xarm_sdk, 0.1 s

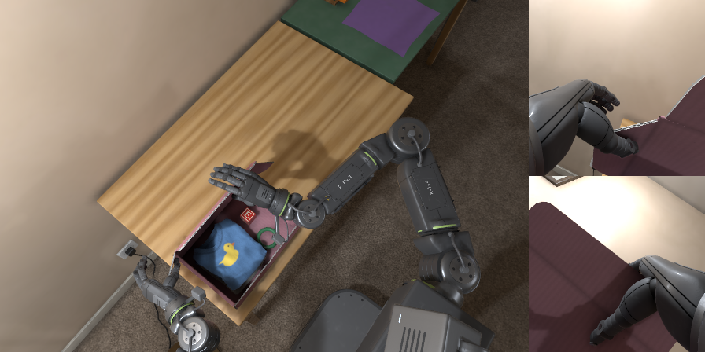R 572 -50 304, 89 25 -39, 35 18 92, 81, tips 13 -11 103, 18 90 104, 3 89 105, -11 90 102, -24 88 85. L 593 167 242, 63 -61 -48, -76 -61 -22, 59, tips 13 -4 105, 18 -75 105, 3 -76 105, -10 -76 102, -23 -78 91. Base. Camera 275 125 1116, 27 -29 -92, -78 -62 -4
right.set_servo_cartesian([572.4, -49.8, 304.2, 112.9, 4.5, 107.3])
right.set_gripper_position(850)
right.move_thumb(12.7, -10.6, 103.2)
right.move_index(18.0, 89.8, 104.0)
right.move_middle(3.0, 89.1, 105.4)
right.move_ring(-10.6, 90.0, 102.1)
right.move_little(-23.6, 88.5, 85.3)
left.set_servo_cartesian([593.5, 167.2, 242.4, -154.8, -58.2, -73.1])
left.set_gripper_position(618)
left.move_thumb(13.4, -4.3, 104.9)
left.move_index(17.7, -75.4, 105.4)
left.move_middle(3.3, -75.6, 105.0)
left.move_ring(-10.5, -75.9, 102.2)
left.move_little(-23.3, -77.6, 90.5)
base.move(0.0, 0.0, 0.0)

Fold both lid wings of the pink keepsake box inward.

right.set_servo_cartesian([578.1, -49.6, 304.9, 107.0, 6.1, 107.3])
right.move_thumb(12.8, -10.6, 103.5)
right.move_index(18.3, 89.5, 104.0)
right.move_middle(3.0, 89.3, 105.4)
right.move_ring(-10.6, 90.4, 102.1)
right.move_little(-23.6, 88.9, 85.7)
left.set_servo_cartesian([593.6, 167.4, 242.3, -154.8, -58.2, -73.0])
left.set_gripper_position(603)
left.move_thumb(14.1, -6.3, 105.1)
left.move_index(17.9, -76.0, 105.4)
left.move_middle(3.3, -75.8, 105.0)
left.move_ring(-10.5, -75.7, 102.2)
left.move_little(-23.4, -77.0, 90.4)
base.move(0.1, -0.1, 0.0)
